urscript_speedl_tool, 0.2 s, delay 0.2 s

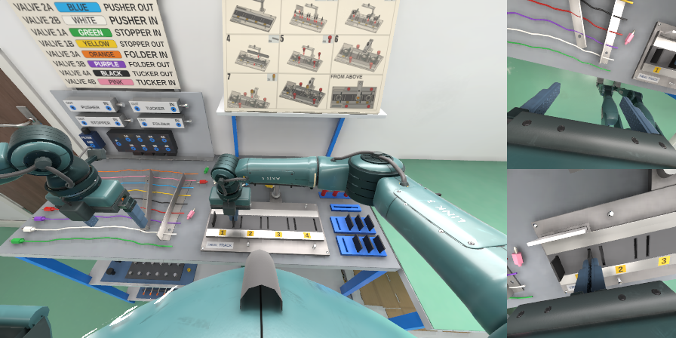R -64 508 305, 0 100 0, 100 0 -3, 3. L -317 376 213, 0 100 0, 100 0 -3, 110. Base. Head 2 44. Camera 563, 0 70 72, 100 0 0

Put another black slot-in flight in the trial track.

speedl(in_tool([0.001, 0.002, 0.005, 0.00, 0.00, 0.00]), a=5) # right
rq_move(254) # right
speedl(in_tool([0.000, 0.000, 0.000, 0.00, 0.00, 0.00]), a=5) # left
rq_move(0) # left
set_base([0.000, 0.000, 0.00])
set_head([0.00, 0.00])
